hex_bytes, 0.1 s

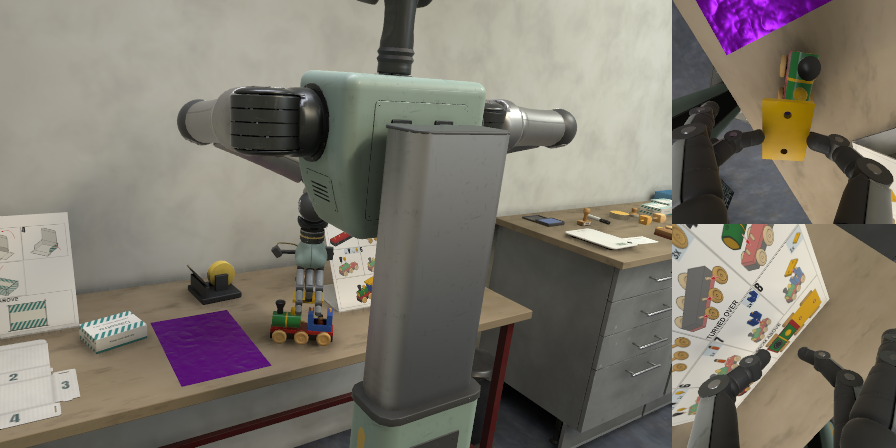R 296 478 1508, 0 91 41, 95 13 -28, 31, tips 0 -25 145, 23 102 129, 0 24 147, -23 103 129. L -31 538 1199, 0 100 0, -5 0 100, 44, tips 0 33 130, 23 -79 145, 0 -28 132, -23 -84 142. Base. Camera 669, 2 28 96, 100 -7 0

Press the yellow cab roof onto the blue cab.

7FE7FD7FD800800800C0480080080080080080080080080080080080079283683A7F9809829C5380080080080080D7FB80080080080081980B800800800
